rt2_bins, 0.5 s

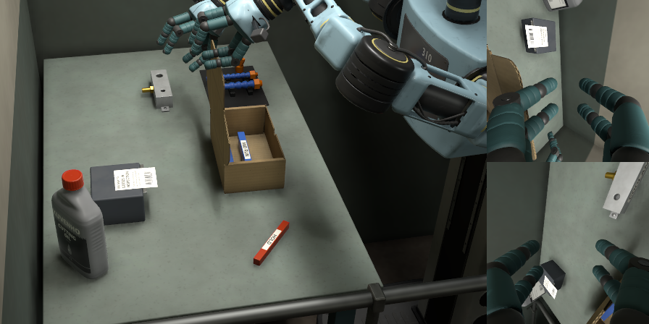R 535 -299 173, 70 9 -71, -69 -20 -70, 66, tips 19 -41 131, 19 41 131, -19 41 131, -19 -41 131. L 524 -78 297, 80 -5 -60, 60 -4 80, 25, tips 19 21 131, 19 -20 131, -19 -20 131, -19 20 131. Base. Camera 761 1170 1001, -20 -77 -60, -97 23 2

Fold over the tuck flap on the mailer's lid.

0 128 129 128 128 128 128 104 128 128 128 128 128 128 128 128 128 128 128 128 128 130 128 128 128 128 198 128 128 128 128 128 128 128 128 128 128 128 128 128 128 128
